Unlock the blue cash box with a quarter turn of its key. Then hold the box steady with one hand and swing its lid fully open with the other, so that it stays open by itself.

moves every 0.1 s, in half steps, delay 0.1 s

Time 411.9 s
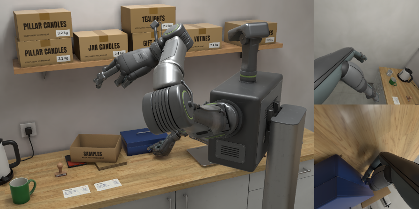C520 R492748749415524547488578439000t509549645i523548640m508552579r489548571l475548564e611723700 L466583545452573550577508563115t518513647i528376648m508376649r488452579l474454571e506577457

Rt512530487i501493496m500501497r499501497
Rt512530487i501492496r499501498l500501498
R504514498m500501499r500502499l500501499
Rt512531487m500501499r500502499l500501499
Ri502492495r500502499
R502500500500500500500
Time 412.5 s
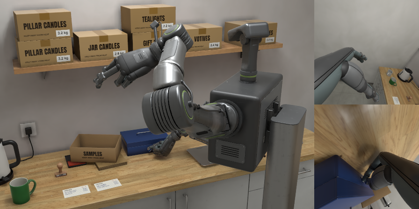C520 R492748749415524547487578439000t509550646i523547641m508554575r488550567l474550561e611723700 L466583545452573550577508563115t518513647i528376648m508376649r488452579l474454571e506578457

Rt512531486
Ri503492495
Ri503492495
R502504498t511528487
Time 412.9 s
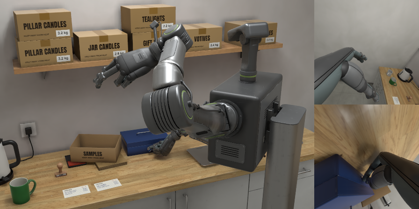C520 R491747749415523548487578439000t509552645i523547641m508554574r488551567l474550560e611723701 L466583545453573550577508563115t518513647i528376648m508376649r488452579l474454571e506578457

Rt511527487i504493495
R504508498t509519492i502500500m500501497r500501497l500501498
R506512500t507491504i499520510m499498514r500497512l501497511
R508516500t507490504i499519510
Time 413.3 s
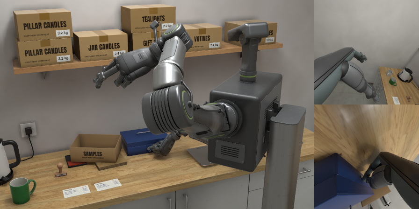C520 R491747749415523547487578439000t509555644i524547641m508554573r488551566l474550560e611723701 L466583545452573550577507563115t518513647i528376648m508376649r488452579l474454571e506578457

R510518502i498515507l501498509
R506516504i498504502
R506516506t508509498i500495498
R506518506t509523493i502483492m501500497r500500497l500500497 L504498502
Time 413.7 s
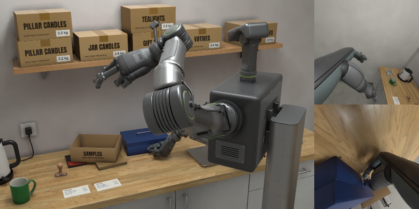C520 R492749749415523547487578439000t508543648i522563649m507552588r488548578l475547571e611723700 L466583545453573550577507563115t518513647i528376648m508376649r488452579l474454571e507577457

R508520506t512535486i505474486m501500496l501500497
R508524504t513536484i503478487m500500496r500500496l501501497
R510528502i503489494m500500496r500500497l501501497
R512530500i501499500m500500496r500500497l501500497 Le512496498
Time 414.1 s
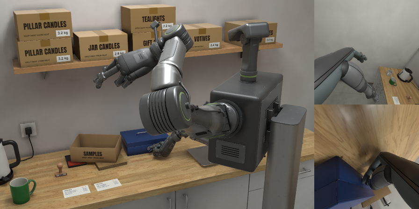C520 R492749750415522548486578439000t506548646i525537635m508552584r488548575l475547567e611723700 L466583545453573550577507563115t518513647i528376648m508376649r488452579l474454571e505578458

Rt515533486i499501501m500500496r500500497l500500497 L502498504e518494495
R510526500i500501501m500500496r500501497l500500497 Le522490493
Rm500500496r500501497
Rm500500497r500501497l500501497 L502498504
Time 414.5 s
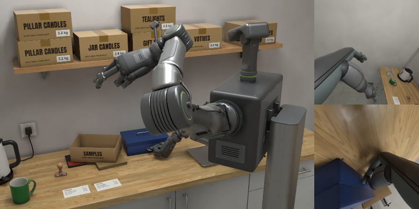C520 R492750750415522548486578439000t507549646i525538637m508552578r488549571l475548564e612723700 L466583545452573549577508563115t518513647i528376648m508376649r488452579l474454571e505578458

Ri500499499m500501497r500501497
R506518500
R506506500m500501499r499501498l500501499
R508490498r499502499
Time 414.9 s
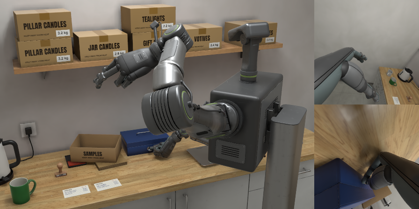C520 R492750750415522548486578439000t507550646i524538636m508553575r489550567l474549561e612723700 L466583545452573550577508563115t518513647i528376648m508376649r488452579l474454571e506578458

R516472493
R524454487
R535438479i501497498 L508496498
R537430477t511520490i501495497
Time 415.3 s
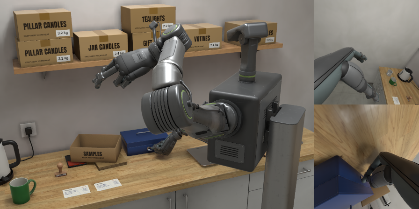C520 R494745749415524547487578438000t510561642i524541638m508553575r488551567l474549561e613723701 L465584546453573550577507563115t518513647i528376648m508376649r488452579l474454571e507577457

R527448483t511519491
hold
Ri501495497 L500500502
hold
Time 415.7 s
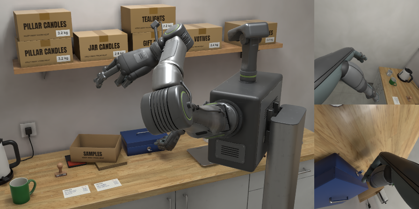C520 R498737746415524547488578439000t510561642i524541638m508553575r488551567l474549561e617723702 L466583545452573550577508563115t518513647i528376648m508376649r488452579l474454571e506578458

Rt510512495i500501501m500501497r500501497l500501498
Rt508505500i499507504m500500498r500501498
R506490498492500506500t507497503i498515506m500500499r500500499l500500499
R508478494481498517500t506470509i496540512m500498504r500499504l501498504
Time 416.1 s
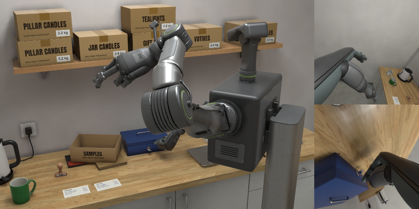C520 R498737746415524547487578438000t510559644i523543640m508554573r488552565l474550559e617723702 L466583545453573550577508563115t518513647i528376648m508376649r488452579l474454571e506577457

R508468494467498525500t504447507i497562510m500496509r500497510l501497509
R508464494455496534500t501442503i498565506m500496511r500498508l501498507
R508462498447498538500t503461496i500539497m500500510r500499504
R510460502443500538500t504480497i499517498m500502506r500500502l500500502
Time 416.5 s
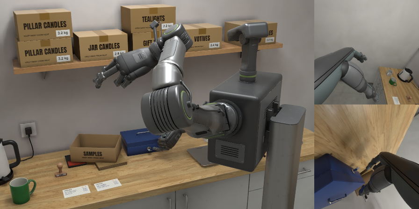C520 R498733745412520542478562424056t512506650i520609650m508550584r488549574l474547567e623720706 L466583545453573550577507563115t518513647i528376648m508376649r488452579l474454571e506578458

R510458506441504538500m500502503r500500502
R512456508441506536500r500500502l500500502
R512456512441508536500t501500500r500500502l501500502
R512456514441512534500r500500502
